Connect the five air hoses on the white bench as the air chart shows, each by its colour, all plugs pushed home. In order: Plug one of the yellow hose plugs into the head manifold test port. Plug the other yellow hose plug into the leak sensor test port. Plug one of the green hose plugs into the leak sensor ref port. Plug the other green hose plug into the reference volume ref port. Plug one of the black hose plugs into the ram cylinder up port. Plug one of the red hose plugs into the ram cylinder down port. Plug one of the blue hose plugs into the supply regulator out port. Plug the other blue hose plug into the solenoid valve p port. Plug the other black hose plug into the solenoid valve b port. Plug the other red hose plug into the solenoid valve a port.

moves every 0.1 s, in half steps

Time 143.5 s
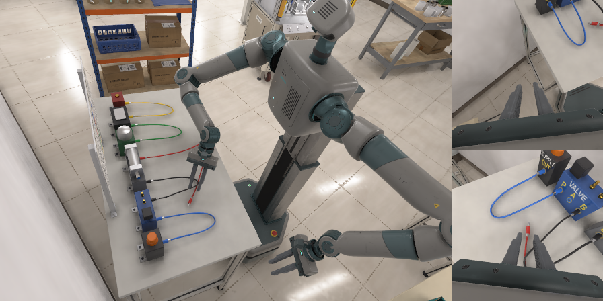C550 R508773411485586452405500530029e488705523 L585758324451587494487500599030e671634315

hold
hold
R501498502
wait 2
R497514490
R493530477500498500500
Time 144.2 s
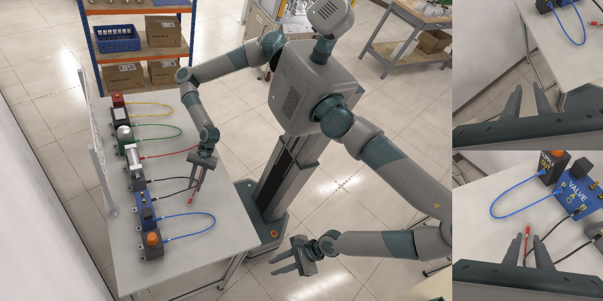C550 R507773411485586452405500530029e488705522 L585758324451587494487500599030e671634315

R488554461
R486568458
R489562468500498500500e515522468
R494544483e510514480
R497524495e505506491
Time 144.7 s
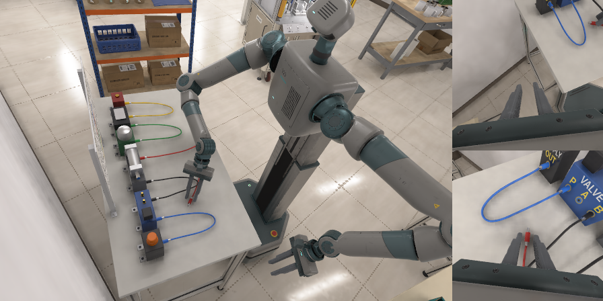C550 R505784404485587452404500529029e491710516 L585759324452587494487500599030e671634315

R502512499498500501482e505504496
R501512502
R501514502
hold
hold
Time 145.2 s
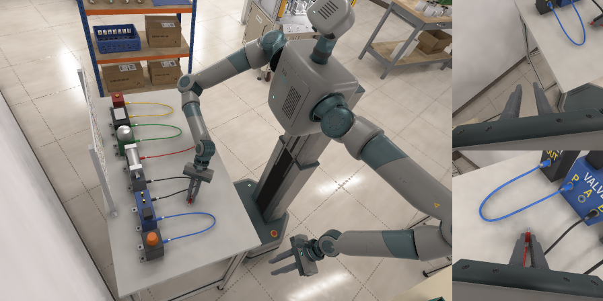C550 R505787403485586451404500529014e492711516 L586758324451587494487500599030e671634315

hold
hold
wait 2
R502486504502500499493
R501464502502502499493
R498438501500514500493
